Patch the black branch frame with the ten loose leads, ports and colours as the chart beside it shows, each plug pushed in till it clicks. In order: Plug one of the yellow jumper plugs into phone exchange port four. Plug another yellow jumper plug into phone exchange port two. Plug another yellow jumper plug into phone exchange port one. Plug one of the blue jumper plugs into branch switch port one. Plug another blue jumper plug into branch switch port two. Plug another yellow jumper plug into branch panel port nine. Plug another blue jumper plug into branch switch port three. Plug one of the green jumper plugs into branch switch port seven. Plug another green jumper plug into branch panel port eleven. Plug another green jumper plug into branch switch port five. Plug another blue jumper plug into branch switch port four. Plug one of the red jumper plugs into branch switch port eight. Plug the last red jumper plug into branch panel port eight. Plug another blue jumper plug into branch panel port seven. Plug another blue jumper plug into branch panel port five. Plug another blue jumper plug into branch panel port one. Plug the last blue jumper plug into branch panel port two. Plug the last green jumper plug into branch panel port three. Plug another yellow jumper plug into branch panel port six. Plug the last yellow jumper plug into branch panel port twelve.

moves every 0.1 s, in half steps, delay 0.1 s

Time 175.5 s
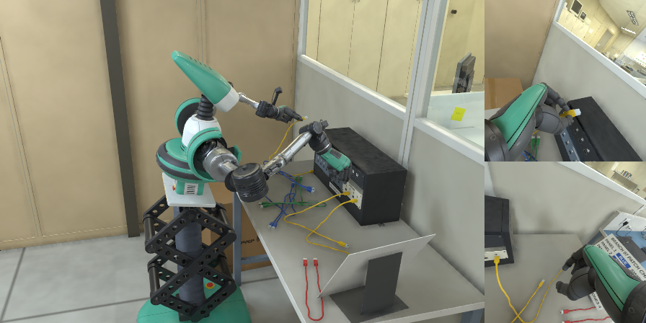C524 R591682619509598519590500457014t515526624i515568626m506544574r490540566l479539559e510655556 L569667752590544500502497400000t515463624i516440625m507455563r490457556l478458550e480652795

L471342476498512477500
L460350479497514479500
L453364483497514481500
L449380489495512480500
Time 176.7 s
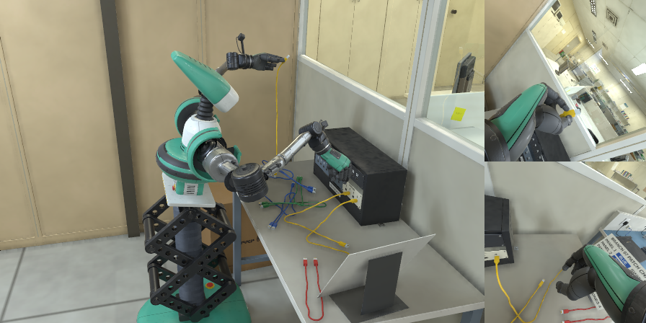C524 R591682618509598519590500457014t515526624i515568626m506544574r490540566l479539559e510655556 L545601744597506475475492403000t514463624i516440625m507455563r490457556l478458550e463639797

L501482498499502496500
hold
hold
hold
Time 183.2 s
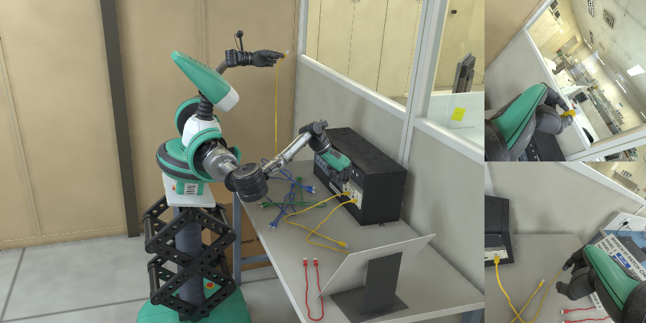C524 R591682618509598519590500457014t515526624i515568626m506544574r490540566l479539559e510655556 L545597744596503473474493404000t516463624i516440625m507455563r490457556l478458550e463639797

hold
hold
hold
hold
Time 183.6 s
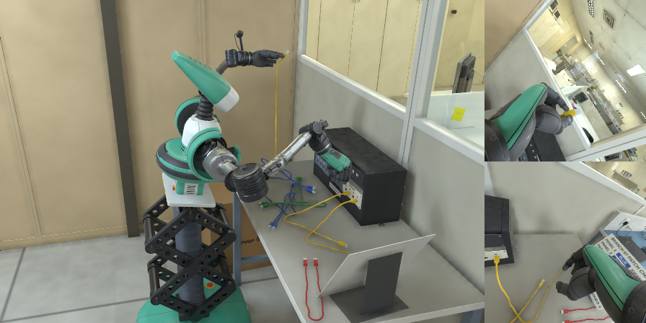C524 R591682618509598519590500457014t515526624i515568626m506544574r490540566l479539559e510655556 L545597744596503473474493404000t516463624i516440625m506455563r490457556l478458550e463639797

hold
hold
hold
hold
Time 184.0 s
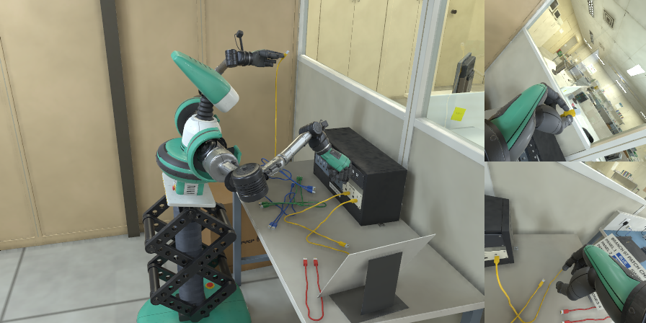C524 R591682618509598519590500457014t515526624i515568626m506544574r490540566l479539559e510655556 L545597744596503473474493404000t516463624i516440625m507455563r490457556l478458550e463639797

hold
Lt502478491
hold
hold
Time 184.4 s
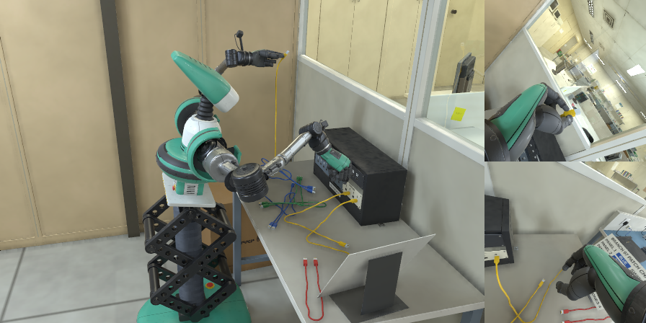C524 R591682618509598519590500457014t515526624i515568626m506544574r490540566l479539559e510655556 L545597744596503473474493404000t515463624i516440625m507455563r490457556l478458550e463639797

hold
hold
hold
hold
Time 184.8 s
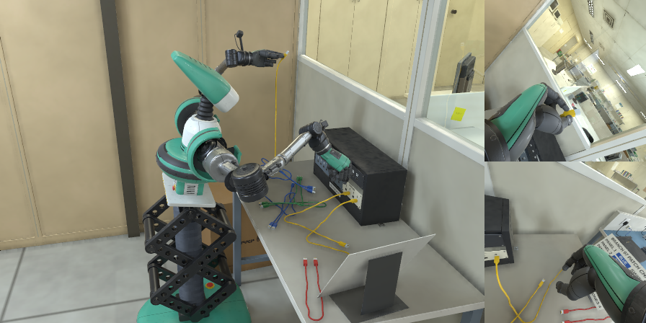C524 R591682618509598519590500457014t515526624i515568626m506544574r490540566l479539559e510655556 L545597744596503473474493404000t515463624i516440625m507455563r490457556l478458550e463639797

hold
hold
hold
hold
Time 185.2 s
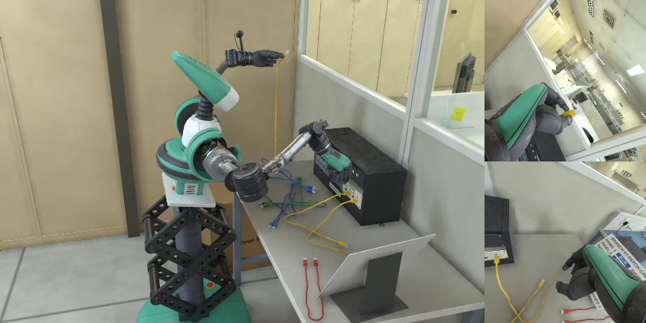C524 R591682618509598519590500457014t515526624i515568626m506544574r490540566l479539559e510655556 L545597744596503473474493404000t515463624i516440625m507455563r490457556l478458550e463639797

hold
hold
hold
hold
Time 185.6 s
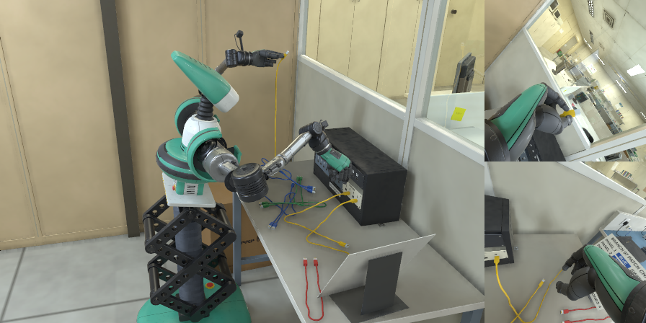C524 R591682618509598519590500457014t515526624i515568626m506544574r490540566l479539559e510655556 L545597744596503473474493404000t514463624i516440625m507455563r490457556l478458550e463639797

hold
hold
hold
L500498500501504502500
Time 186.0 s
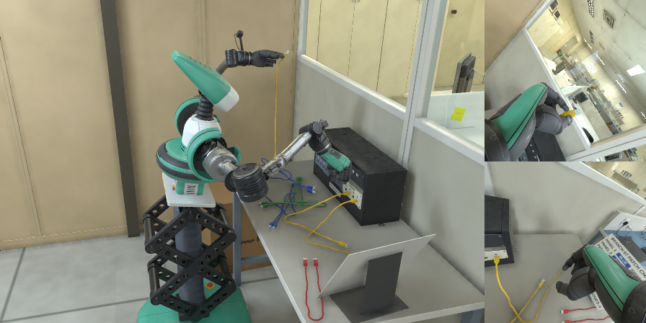C524 R591682618509598519590500457014t515526624i515568626m506544574r490540566l479539559e510655556 L545597744596503473474493404000t514463624i516440625m507455563r490457556l478458550e463639797

L502498499502512507500
L506498491504522509500t505478491
L513496481507530514500
L521494466510540517500
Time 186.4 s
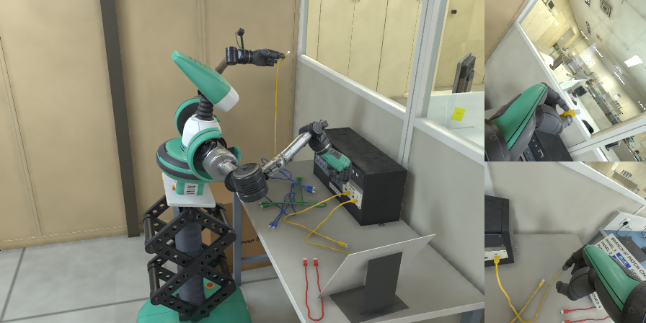C524 R591682618509598519590500457014t515526624i515568626m506544574r490540566l479539559e510655556 L546598742593509463464493407000t515463624i516440625m507455563r490457556l478458550e461640798

L531494452511546520500
L535494445513548520500
L536496441516548519500e534486488
L536500443516548517500
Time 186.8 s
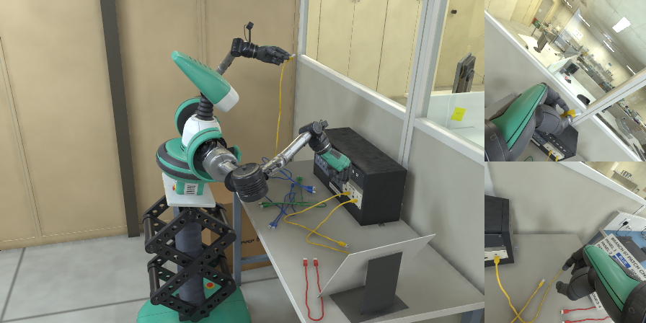C524 R591682618509598519590500456014t515526624i515568626m506544574r490540566l479539559e510655556 L551597732574525438437493423000t515463624i516440625m507455563r490457556l478458550e465640797

L533504446517548515500
L531510454517544513500
L527512461516536510500
L518512472511526507500
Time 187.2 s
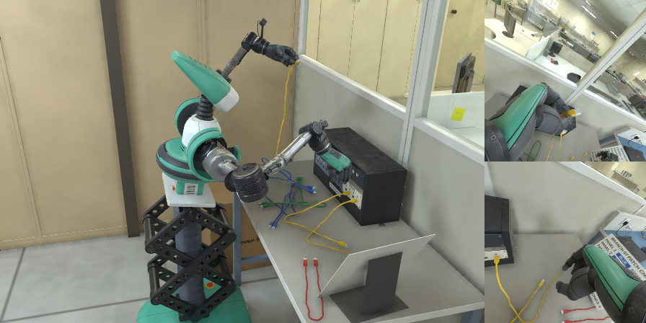C524 R591682618509598519590500456014t515526624i515568626m506544574r490540566l479539559e510655556 L557599720547541422416493446000t515463624i516440625m507455563r490457556l478458550e474638794

L511510482507516504500
L504504493504508501500
hold
hold
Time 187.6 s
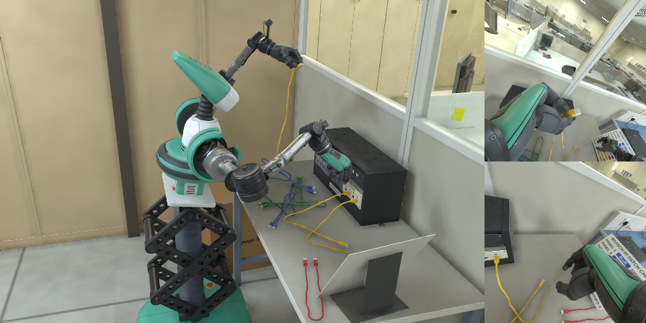C524 R591682618509598519590500457014t515526624i515568626m506544574r490540566l479539559e510655556 L559601717538545419411493455000t515463624i516440625m507455563r490457556l478458550e478637792

hold
B500497496
B501489483
B503478466
B504468450
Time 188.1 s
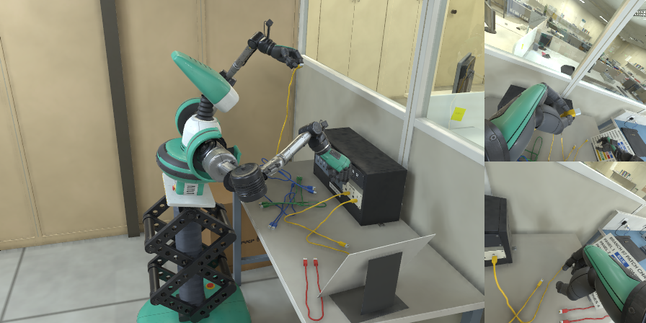C524 R590681615509598518589500455014t515526624i515568626m506544574r490540566l479539559e508655553 L560601715536545418410493456000t515463624i516440625m507455563r490457556l478458550e481638790

B504460439
B504455432
B504455432
B503459436
